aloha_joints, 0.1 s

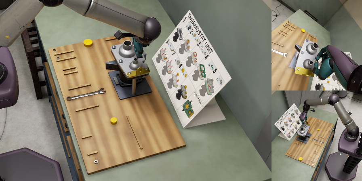R joints 15 47 4 73 36 65 -108, 617 -17 1050, 0 -4 -100, 19 98 -4, 3, tips 18 34 106, 19 58 108, 6 46 62, -10 42 56, -22 42 51. Torso joints 782. Base. Camera 175 -1045 2104, 26 61 -75, 94 -35 5
[0.258, 0.822, 0.062, 1.268, 0.629, 1.142, -1.892, 0.03, 0.018, 0.034, 0.106, 0.019, 0.058, 0.108, 0.006, 0.046, 0.062, -0.010, 0.042, 0.056, -0.022, 0.042, 0.051, 0.782, 0.000, 0.000, 0.000]

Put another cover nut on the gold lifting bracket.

[0.301, 1.041, 0.083, 0.982, 0.580, 1.320, -1.993, 0.00, 0.018, 0.038, 0.104, 0.020, 0.053, 0.105, 0.006, 0.046, 0.062, -0.010, 0.042, 0.057, -0.021, 0.042, 0.050, 0.782, 0.000, 0.000, 0.000]
